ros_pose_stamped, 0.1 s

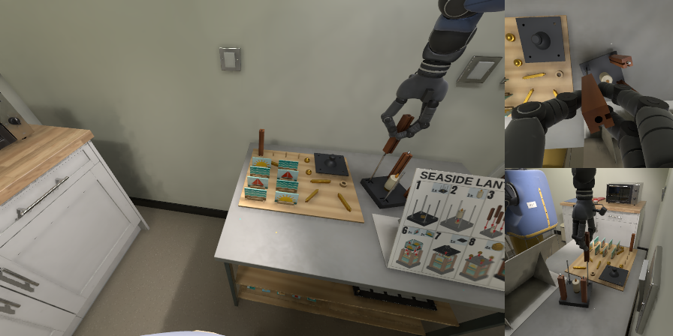R 802 -254 265, 1 -3 -100, 5 -100 4, 2, tips 0 -15 175, 15 20 179, -15 0 174. Base. Camera 136 21 611, 70 24 -68, 32 -95 -1
pose: {position: {x: 0.8019, y: -0.2539, z: 0.2647}, orientation: {x: 1.000, y: 0.025, z: 0.005, w: 0.018}}
gripper: {position: 0.0020}
thumb: {thumb_x: 0.0000, thumb_y: -0.0145, thumb_z: 0.1754}
index: {index_x: 0.0152, index_y: 0.0204, index_z: 0.1785}
middle: {middle_x: -0.0152, middle_y: -0.0004, middle_z: 0.1737}
base: {forward: 0.0000, left: 0.0000, turn_left: 0.000}

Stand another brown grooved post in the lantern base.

pose: {position: {x: 0.8012, y: -0.2516, z: 0.2591}, orientation: {x: 0.999, y: 0.024, z: 0.018, w: 0.029}}
gripper: {position: 0.0000}
thumb: {thumb_x: 0.0000, thumb_y: -0.0002, thumb_z: 0.1692}
index: {index_x: 0.0152, index_y: -0.0024, index_z: 0.1687}
middle: {middle_x: -0.0152, middle_y: -0.0006, middle_z: 0.1741}
